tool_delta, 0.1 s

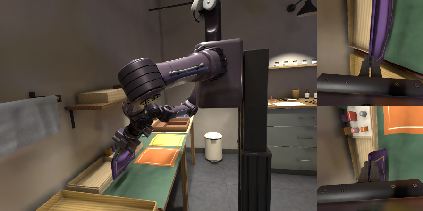R -161 348 955, -58 80 15, 77 60 -21, 3. L -215 347 762, -58 80 16, 77 60 -21, 3. Base. Camera 519, -1 17 99, 100 7 0

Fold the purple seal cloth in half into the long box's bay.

R502477519511500500501 L501477519511500500501 B500500500
